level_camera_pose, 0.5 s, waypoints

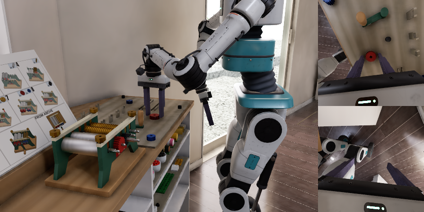R 271 559 1510, 28 94 -19, 10 16 98, 128. L -26 400 1182, 0 100 0, -88 0 47, 54. Base. Camera 1175, -1 30 95, 100 2 0
R568640628528594481510516598128 L494600545500600500412500547054 B500500500

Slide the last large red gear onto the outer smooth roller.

R568640627 L494601545499600500412499548014
